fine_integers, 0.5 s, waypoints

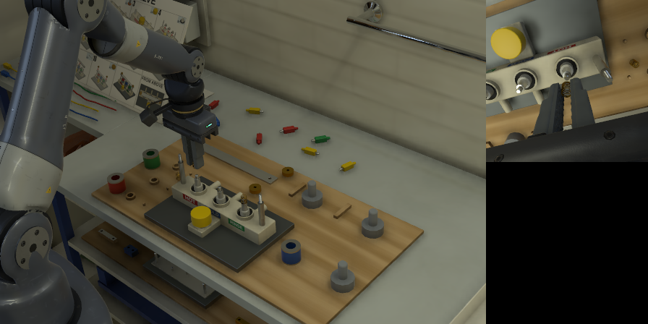R 507 161 892, 1 0 -100, -15 99 0, 11. Base. Camera -160 -925 1768, 48 66 -57, 78 -62 -7
50661,16136,89245,-2308,31225,43,1115,0,0,0

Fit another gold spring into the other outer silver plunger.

50678,16105,86671,-2308,31231,37,838,16,1,0
